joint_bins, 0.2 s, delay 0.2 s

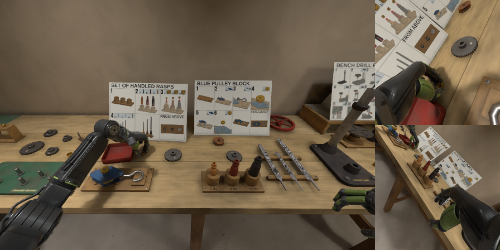R joints -20 38 67 127 94 -98 -29, 270 -420 116, 22 12 -97, 84 48 25, 48, tips 15 16 124, 24 78 125, 6 79 125, -10 41 65, -21 39 60. L joints 51 30 -33 77 55 -74 -13, 612 205 16, 0 0 -100, -83 56 0, 11, tips 15 -33 124, 23 -59 126, 6 -58 126, -10 -40 64, -21 -39 58. Torso joints 331. Base. Camera 109 -2 518, 82 -1 -57, -2 -100 0

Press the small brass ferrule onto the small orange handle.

128 128 128 128 128 128 128 127 128 128 128 128 128 128 128 128 128 128 128 128 128 128 128 136 129 129 131 130 119 131 0 128 128 128 128 128 128 128 128 128 128 128 127 128 128 128 128 128 128 128
